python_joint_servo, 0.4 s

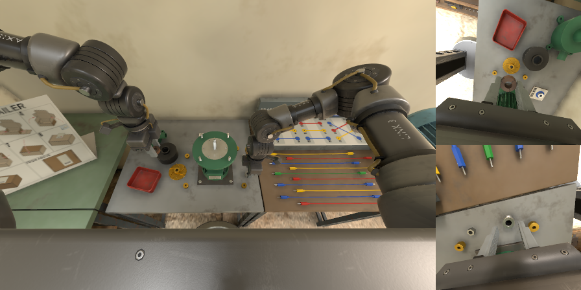R joints 89 18 -120 116 -63 -14 95, 409 -145 50, 0 0 -100, -100 0 0, 42. L joints 116 34 -114 133 -69 9 97, 405 223 236, 0 -1 -100, 100 0 0, 31. Torso joints 722. Base. Head 0 55. Camera 123 0 667, 57 0 -82, 0 -100 0
right.servo_j([1.554, 0.309, -2.095, 2.017, -1.091, -0.236, 1.653])
right.gripper.move(0.042)
left.servo_j([2.017, 0.586, -1.991, 2.320, -1.197, 0.162, 1.692])
left.gripper.move(0.031)
torso.move(0.722)
base.move(0.000, 0.000, 0.000)
head.move(-0.001, 0.960)

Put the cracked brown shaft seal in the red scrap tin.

right.servo_j([1.553, 0.308, -2.096, 2.016, -1.091, -0.237, 1.653])
left.servo_j([1.876, 0.753, -2.118, 2.321, -1.173, -0.059, 1.500])
left.gripper.move(0.025)
